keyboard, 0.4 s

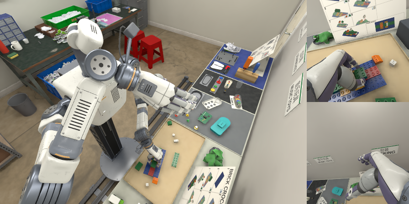R 72 328 321, 61 62 50, 66 -4 -75, 96, tips 15 -12 123, 21 106 124, 4 106 125, -13 107 122, -28 104 102. L 2 1003 328, -12 94 -33, -95 0 33, 18, tips 15 -21 124, 15 -63 125, 7 -45 63, -10 -43 56, -22 -42 51. Base. Camera 1052, 0 77 64, 100 0 0

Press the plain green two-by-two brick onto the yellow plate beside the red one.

L> f4 w2 l1 x1 thumb -1 9 2 index -1 -8 2
